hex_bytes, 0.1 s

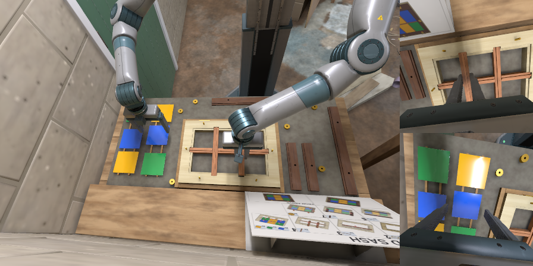R -312 793 433, 0 100 0, 100 0 -8, 112. L 57 794 293, 2 100 0, -100 2 8, 21. Base. Camera 881, -12 89 45, 99 13 0

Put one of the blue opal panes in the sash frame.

7F680087B80080080020D7FD80283785780C803FFF800800800
